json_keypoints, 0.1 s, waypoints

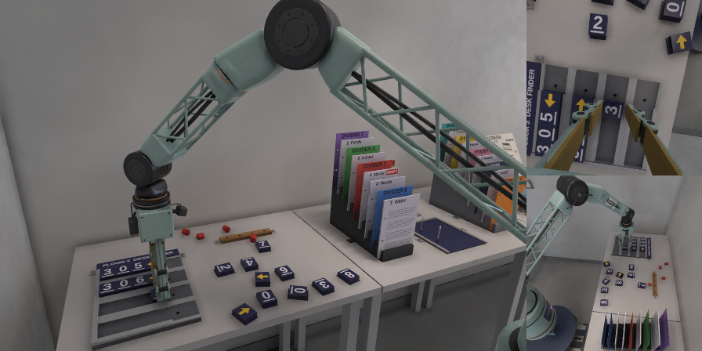R 798 471 57, 0 0 -100, -97 24 0, 59. Base. Camera -17 749 639, 75 -58 -31, -61 -79 0
{"arm": {"points": [797.7, 470.7, 176.6, 836.3, 461.0, 56.8, 759.8, 480.2, 56.5]}, "base": [0.0, 0.0, 0.000]}

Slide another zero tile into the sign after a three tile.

{"arm": {"points": [741.2, 383.0, 184.3, 780.5, 384.2, 64.3, 701.7, 381.5, 64.3]}, "base": [-0.4, 0.1, 0.000]}
